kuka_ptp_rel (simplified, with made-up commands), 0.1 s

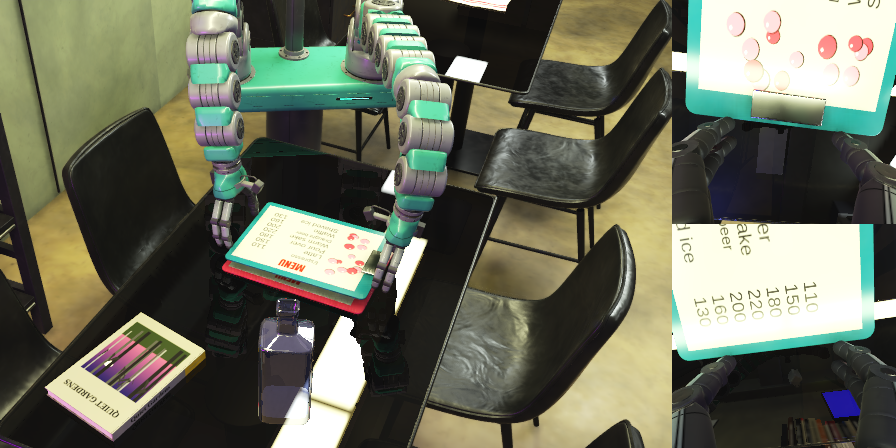R joints 7 14 -3 25 21 13 18, 635 -209 36, 8 15 -99, 81 -59 -2, 106, tips 0 -62 146, 12 61 147, -12 61 146. L joints -15 27 6 2 6 32 -24, 809 88 44, -8 -13 -99, -89 46 2, 106, tips 0 62 145, 12 -61 147, -12 -61 147. Camera 1934 -290 1065, -77 18 -62, 18 98 6

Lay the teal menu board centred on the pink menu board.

R: PTP_REL {A1 0.17, A2 0.26, A3 -0.41, A4 -0.19, A5 -0.05, A6 0.04, A7 0.48}
R: GRIP(103.1)
L: PTP_REL {A1 -0.18, A2 -0.17, A3 -0.13, A4 0.51, A5 -0.66, A6 -0.73, A7 0.09}
L: GRIP(103.0)
